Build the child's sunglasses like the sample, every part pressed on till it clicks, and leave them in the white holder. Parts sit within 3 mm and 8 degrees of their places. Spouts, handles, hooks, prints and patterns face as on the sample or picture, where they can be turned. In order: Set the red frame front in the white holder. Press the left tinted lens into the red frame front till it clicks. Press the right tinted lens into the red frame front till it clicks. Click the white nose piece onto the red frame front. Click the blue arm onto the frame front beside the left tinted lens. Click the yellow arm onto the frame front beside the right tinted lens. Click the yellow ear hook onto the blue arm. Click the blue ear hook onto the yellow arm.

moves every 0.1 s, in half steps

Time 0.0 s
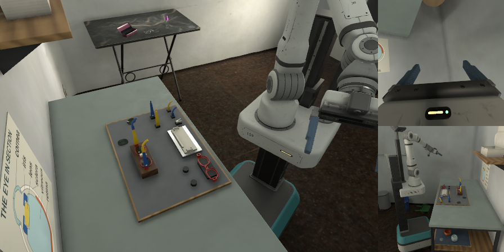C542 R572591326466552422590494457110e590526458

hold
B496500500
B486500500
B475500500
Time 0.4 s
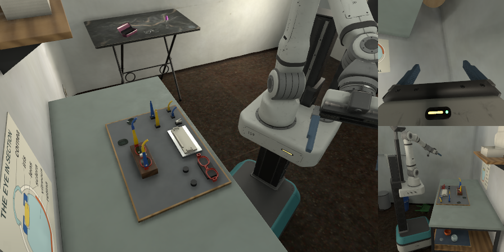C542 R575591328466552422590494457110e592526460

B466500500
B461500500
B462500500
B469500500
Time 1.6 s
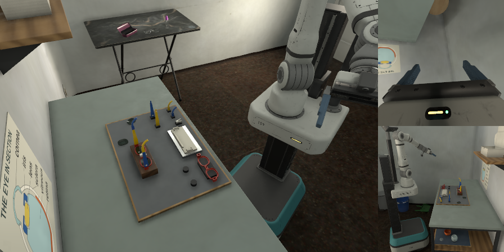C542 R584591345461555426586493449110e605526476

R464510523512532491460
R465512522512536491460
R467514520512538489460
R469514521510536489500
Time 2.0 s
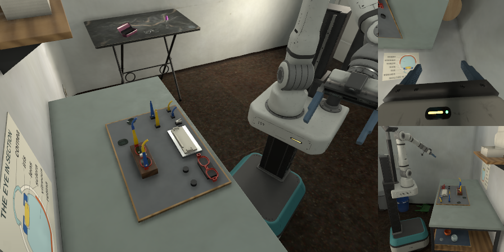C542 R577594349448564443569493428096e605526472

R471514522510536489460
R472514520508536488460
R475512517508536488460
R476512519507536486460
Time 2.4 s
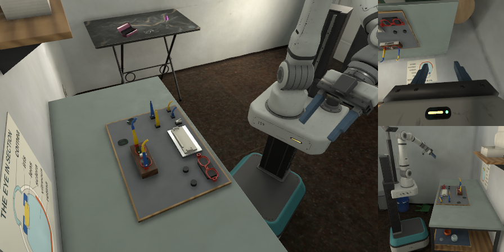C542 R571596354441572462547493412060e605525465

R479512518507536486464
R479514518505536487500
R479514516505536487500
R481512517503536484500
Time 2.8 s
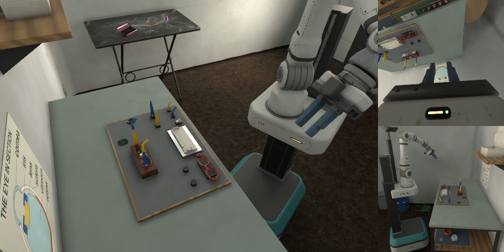C542 R567599357442579481522493403028e605526458

R483510517503536484500
R484512516501536485500
R484512516501536485500
R484512516499536485500
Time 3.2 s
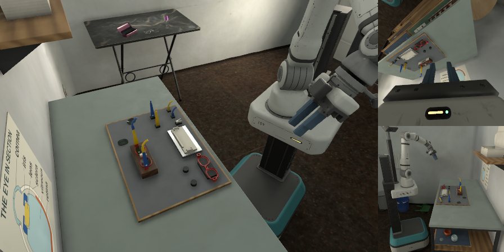C542 R563602361448586497494493400028e604526453

R485512514499536485500
R485512514499534485500
R485510512496534486500
R487512512496536486500
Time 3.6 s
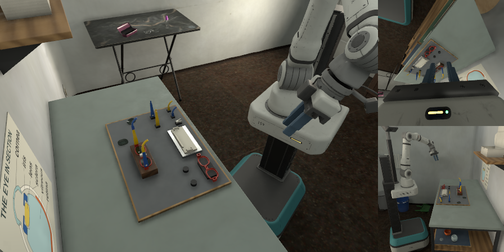C542 R560604363459591507468493405028e602527448

R487510512495536485500
R488510511494536487500
R487510512494536487500
R488512511492536487500
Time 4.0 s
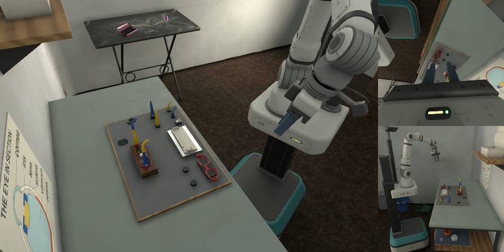C542 R558607366471595513443494418028e599528445

R486512510492536487500
R486510510489534488500
R487510508489534490500
R488510509489536490500
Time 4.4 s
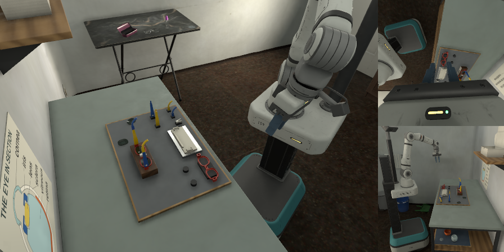C542 R555609368483598512424494436028e597528445

R487510508489536490500
R487510508488534492500
R487510508488534492500
R487510506486536493500
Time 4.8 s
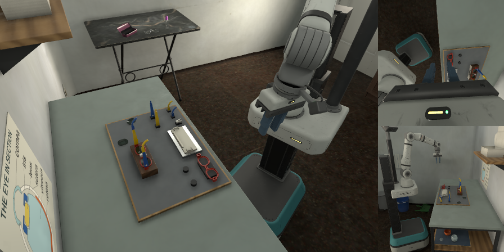C542 R552611369492599506409495458028e596528446

R485510505486536493500
R483510507485536495500
R483512507487534495500
R483510505486534497500
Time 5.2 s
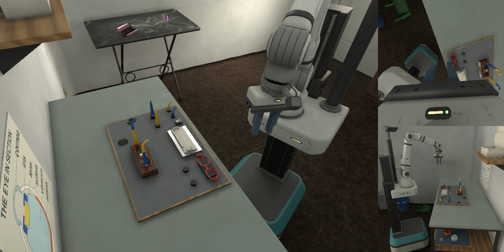C542 R548614370497600497401496484028e595527449

R483510507484536497500
R483510507484536498500
R483510507483536500500
R481510506485536501500
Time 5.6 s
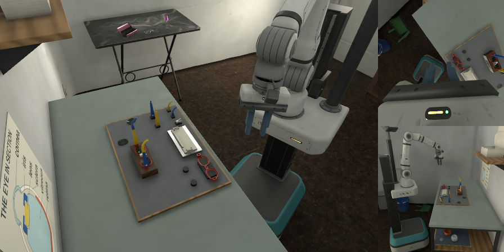C542 R545616371495599486401497511028e596527452

R480512508485534501500
R478512507484534503500
R478510507486536504500
R478512507486536504500
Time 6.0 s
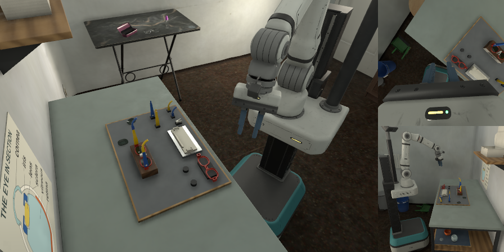C542 R540619373489597478407498537028e597526455

R476514508485536505500
R475512510485536507500
R475512510487534508500
R475514510487534508500
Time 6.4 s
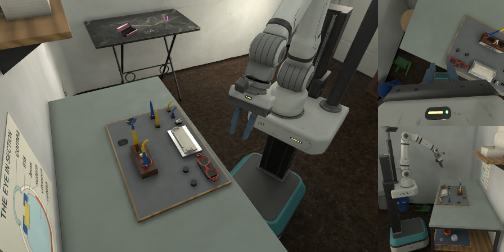C542 R535622375478593472420499560028e599526458

R473514510488536511500
R473516512488536511500
R472518513488534511500
R469520515490534511500
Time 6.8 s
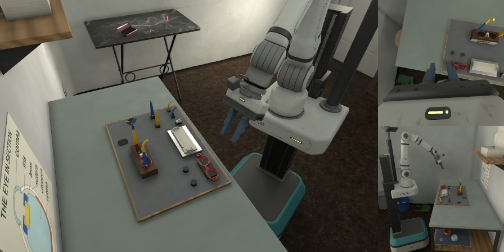C542 R528625377463589472438500579028e599526458

R469520517492534512500
R474522512492530510500
R482520509495522509500
R490512505496512505500
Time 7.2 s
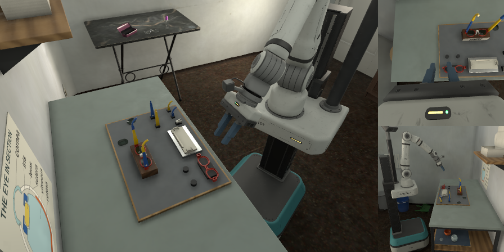C542 R524630380452584475454500589028e597526455

hold
R499498502500502500500
hold
hold
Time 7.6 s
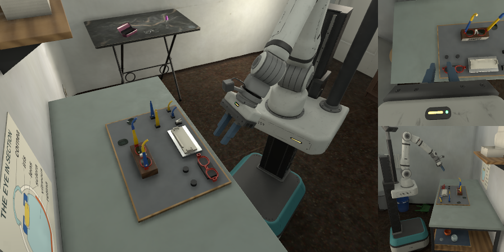C542 R524630380452584476455500589028e597526455

hold
R499506502e500506500
R500518500e500518500
R500530500e500530500
R500540500e498538499
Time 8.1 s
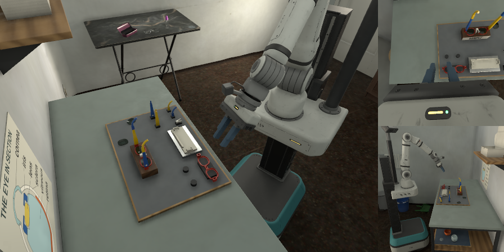C542 R523633380452584476455500589028e597530455

R500550500e498542495
R500554500e496544494
R500546500e499544497
R500540500e500542500
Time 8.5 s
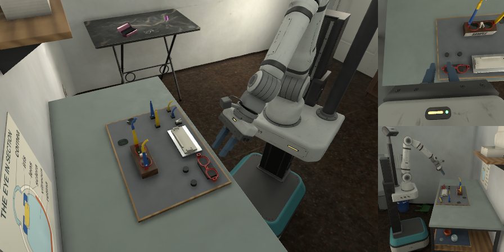C542 R523644380452584476455500589028e596539454

R500536500e501540503
R500540500e500540500
R500538500e502540501
R500540500e500542500
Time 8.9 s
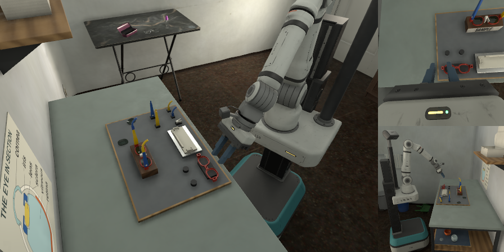C542 R523653380452584476455500589028e596547454

R500540500e500542500
R500542500e500542500
R500542500e500542500
R502542501e500542500
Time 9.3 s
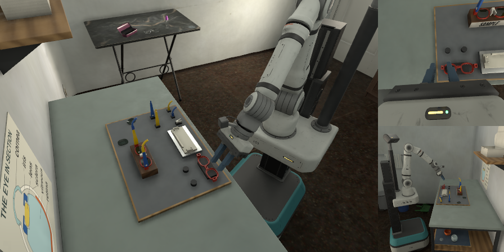C542 R523662380452584476455500589028e596556454

R502540501e502542501
R500540500e500542500
R500538500e500542500
R500532500e504540506
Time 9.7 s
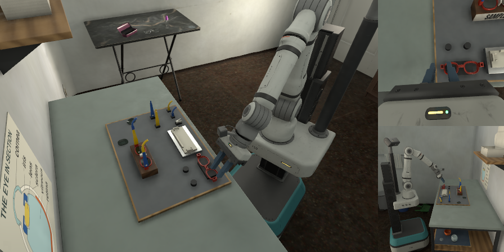C542 R523670380452584476455500589028e596565454

R500518500e504530506
hold
hold
hold
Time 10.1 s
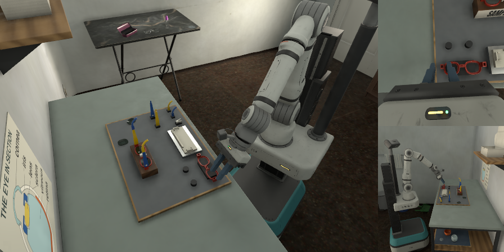C542 R523672380452584476455500589028e597569455

hold
hold
R497512501501502498500
R493522502501504498500
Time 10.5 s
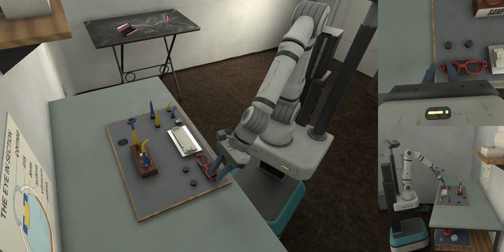C542 R523674380452585476456500590028e597569455

R492524499501504498500
R494518498
R496512499
R498508499
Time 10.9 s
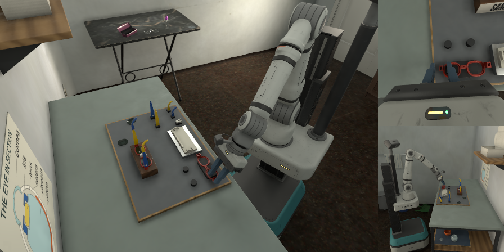C542 R522678380452585477457500590028e594570452

hold
hold
R500500500500500500472
hold
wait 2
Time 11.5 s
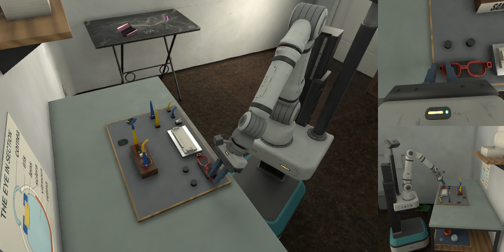C542 R522678380452585477457500590018e594570451

hold
hold
hold
hold
R500490500
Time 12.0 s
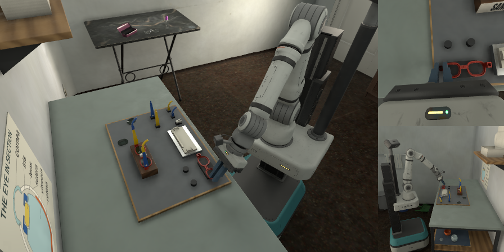C542 R522678380452585477457500590009e594570451

R499480504
R492468516
R481464529
R469466551
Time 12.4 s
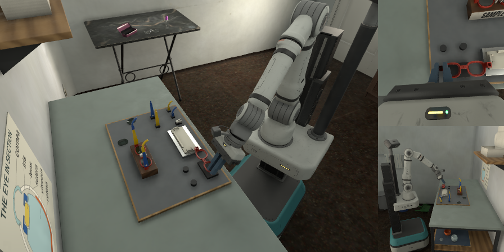C542 R519671384453585477457501590009e596569456

R460474566502502501500
R451482578
R447490585
R449498586
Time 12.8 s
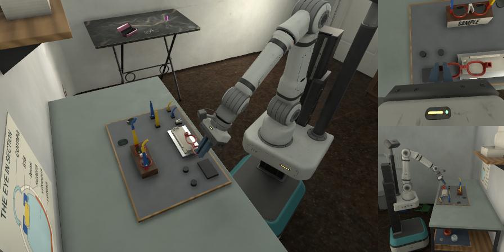C542 R509668401453585477458500591009e599568461

R451504578
R460512566501500503500
R469516553
R480516533
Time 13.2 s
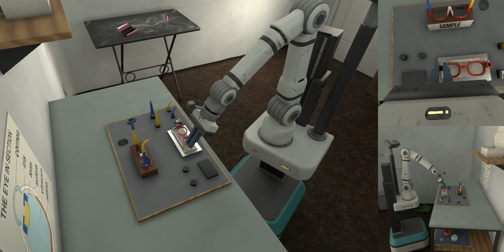C542 R501670413452585477458500591009e598568462

R487516519
hold
hold
hold
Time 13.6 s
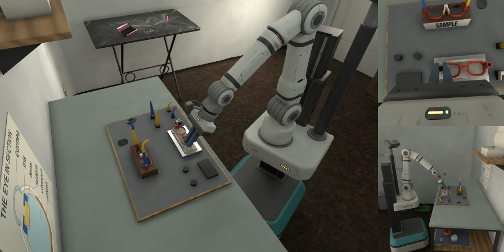C542 R500672415452585478458500591009e596568462

R500500500
hold
R501504498499498497500
R501506496
R501508498
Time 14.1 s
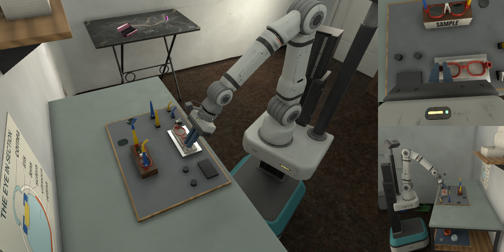C542 R500673414453585477457501590009e596569461

R503510499
R500510500
R500510500
hold
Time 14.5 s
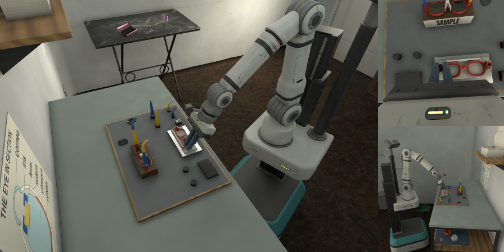C542 R500675414453585477457501590009e594569461

R500504500
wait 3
R500500500500500500521
hold
hold
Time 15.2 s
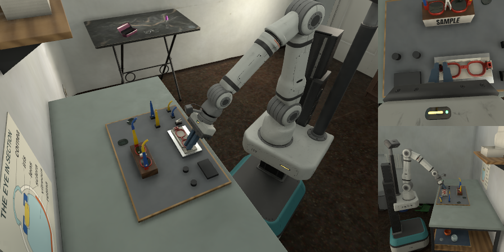C542 R500675414453585477457501590009e594569461

hold
hold
hold
hold
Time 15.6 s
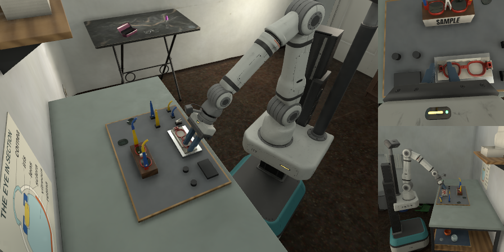C542 R500675414453585477457501590030e594569461

hold
R499494502500498500500
R499482502
R491468507501494498500
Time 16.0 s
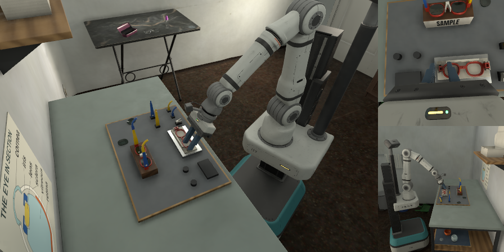C542 R500673415453585476456501590030e595569461

R477460517502488494500
R457462532505482493516
R440470545505476491500
R428482555508470490500
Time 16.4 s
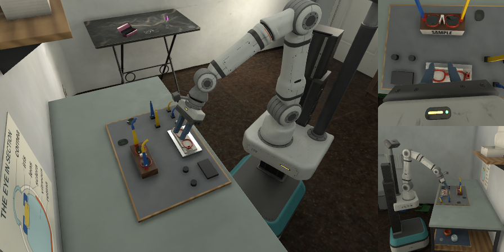C542 R489666422462588472443501582038e592569462

R422492559510466489500
R421500563510466489500
R420508565510466489500
R417512566509472493500
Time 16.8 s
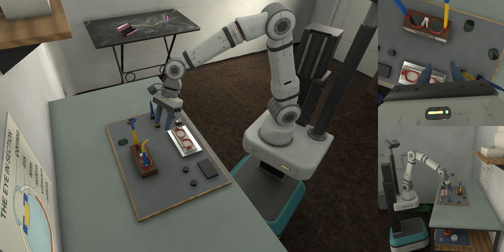C542 R472666435477593471424502565046e573573462

R416516564508478494500
R416518564505486498500
R414520563
R415522561502500501500
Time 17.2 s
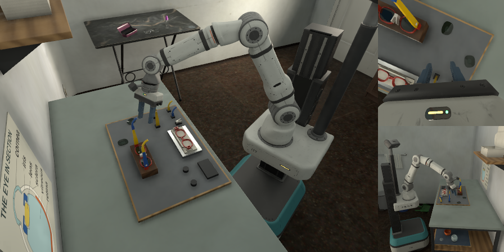C542 R454670448481594472419502558046e555582465

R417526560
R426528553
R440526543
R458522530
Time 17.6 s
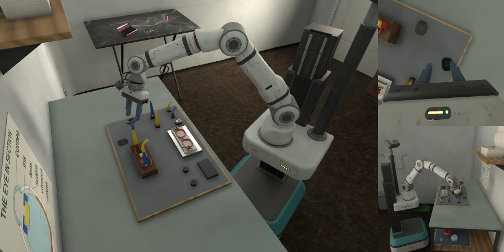C542 R439676458481594472419501559046e540592469

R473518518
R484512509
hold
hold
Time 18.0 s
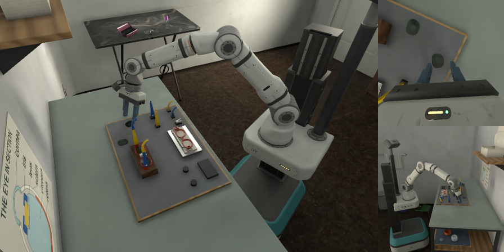C542 R436678460481594472419501559046e536595470

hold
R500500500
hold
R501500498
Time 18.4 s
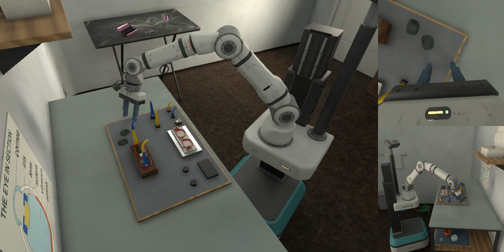C542 R436678460481594472419501559046e536595470

R500494494497500501500
R496488486497500503500
R495486473494500506500
R492490457490498509500
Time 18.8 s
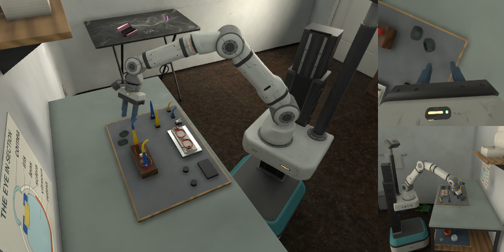C542 R436676456478592469419500559046e537594470

R492498451488498509500
R491504452488500509500
R493508466491500507500
R497510480494500504500
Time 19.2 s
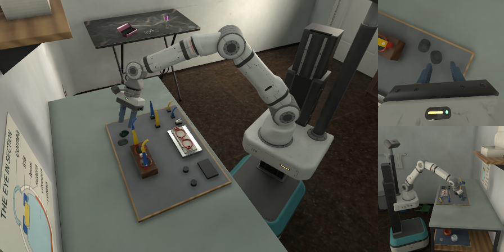C542 R434677447473589462419500558046e538594467

R498508493
hold
R500500500
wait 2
R498496493497498501500
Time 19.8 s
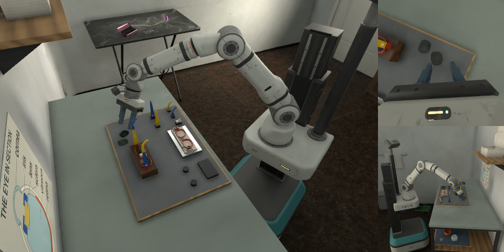C542 R434678447473588462419500558046e538594467

R496492486492494504500
R495494477487488508500
R495498473483486511500
R496502475484488509500
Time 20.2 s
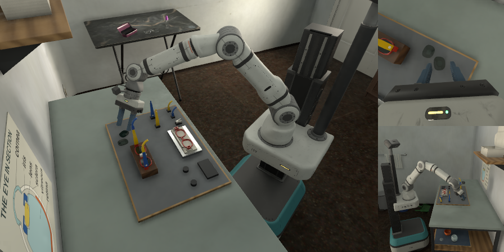C542 R433677442472583453415501552046e537595468

R497504484489492507500
R498504493
hold
hold
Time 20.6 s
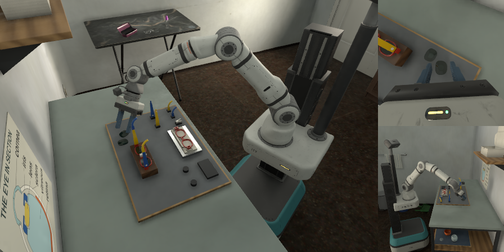C542 R432677440471580448413501549046e536595468

hold
R499508497
R498516493
R498518493
R499514496
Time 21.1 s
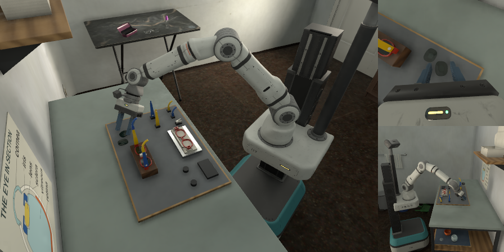C542 R432680439471580448413501549046e535596468

R499510497
R499506497
hold
hold
